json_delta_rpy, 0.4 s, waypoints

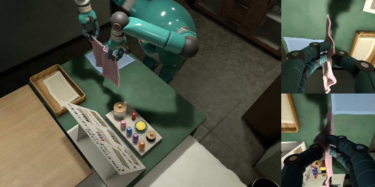R 490 -78 312, 0 19 -98, -100 0 0, 0, tips 0 -8 146, 12 4 147, -12 4 147. L 494 114 312, 0 -18 -98, 100 -2 1, 0, tips 0 9 146, 12 -3 146, -12 -4 147. Base. Camera 942 719 1057, -43 -40 -81, -73 68 5

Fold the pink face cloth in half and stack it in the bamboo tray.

{"right": {"position": {"x": 0.3, "y": -6.1, "z": 0.1}, "rotation": {"roll": -0.2, "pitch": 0.0, "yaw": -0.2}, "thumb": {"thumb_x": 0.0, "thumb_y": 23.6, "thumb_z": -12.7}, "index": {"index_x": 0.0, "index_y": -18.2, "index_z": -9.4}, "middle": {"middle_x": 0.0, "middle_y": -18.5, "middle_z": -9.6}}, "left": {"position": {"x": 0.9, "y": 6.8, "z": -0.6}, "rotation": {"roll": 0.4, "pitch": 0.1, "yaw": 0.3}, "thumb": {"thumb_x": 0.0, "thumb_y": -23.0, "thumb_z": -13.0}, "index": {"index_x": 0.0, "index_y": 16.0, "index_z": -8.2}, "middle": {"middle_x": 0.0, "middle_y": 19.4, "middle_z": -9.9}}}
